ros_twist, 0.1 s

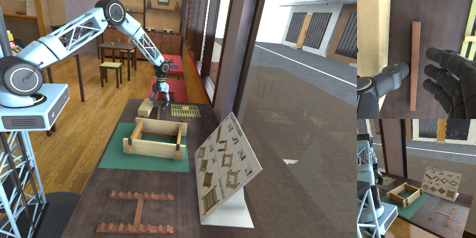R 701 461 56, 0 0 -100, 98 -19 0, 25, tips 0 -25 176, 30 23 178, 0 23 178, -30 23 178. Camera 479 -937 663, 23 86 -45, 97 -21 9

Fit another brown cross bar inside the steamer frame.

twist: {linear: {x: 0.004, y: 0.000, z: -0.090}, angular: {x: 0.00, y: 0.00, z: 0.00}}
gripper: {position: 0.025}
thumb: {thumb_x: 0.000, thumb_y: 0.000, thumb_z: 0.000}
index: {index_x: 0.000, index_y: 0.000, index_z: 0.000}
middle: {middle_x: 0.000, middle_y: 0.000, middle_z: 0.000}
ring: {ring_x: 0.000, ring_y: 0.000, ring_z: 0.000}
